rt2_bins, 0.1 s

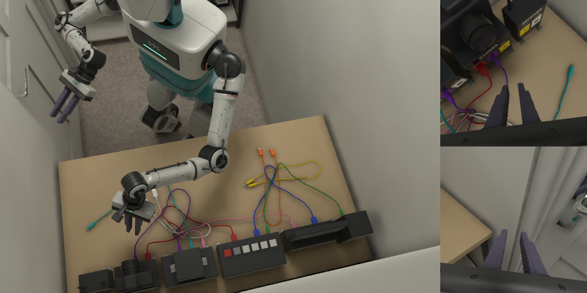R 488 -202 949, 86 -7 -50, -8 -100 0, 28. L 633 277 912, 35 11 -93, 28 -96 0, 20. Base. Camera 688 590 2255, -33 -18 -93, -59 81 5

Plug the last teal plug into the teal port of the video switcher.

0 128 128 128 128 128 128 200 138 108 127 127 131 112 216 128 128 128
